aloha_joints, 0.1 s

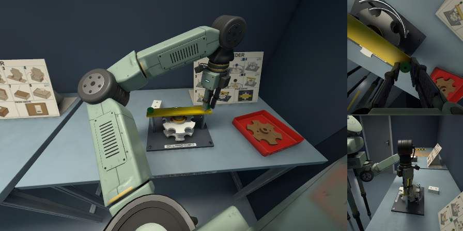R joints -8 111 66 102 63 107 -118, 512 -323 165, 0 0 -100, 27 -96 0, 25. Torso joints 607. Base. Head -25 43. Camera 231 -35 461, 66 -31 -69, -43 -90 0
[-0.142, 1.943, 1.149, 1.788, 1.100, 1.870, -2.068, 0.21, 0.607, 0.000, 0.000, 0.000, -0.440, 0.758]

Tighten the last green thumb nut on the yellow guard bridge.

[-0.126, 1.915, 1.130, 1.787, 1.120, 1.896, -1.592, 0.00, 0.607, 0.000, 0.000, 0.000, -0.440, 0.758]
